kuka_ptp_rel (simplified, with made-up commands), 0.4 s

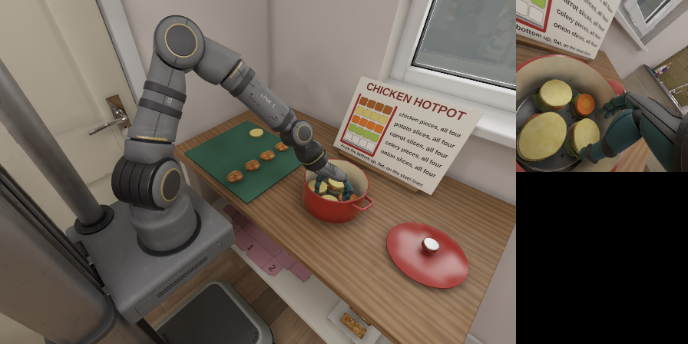R joints -29 35 -52 120 -4 11 56, 452 -188 79, 0 0 -100, 47 -88 0, 62, tips 12 2 105, 18 76 106, 3 77 105. Torso joints 572. Base. Camera -33 -431 625, 49 56 -67, 72 -69 -4

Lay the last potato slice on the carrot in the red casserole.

PTP_REL {A1 -8.61, A2 -6.16, A3 -4.06, A4 -3.72, A5 -3.51, A6 8.20, A7 -1.33}
GRIP(61.6)
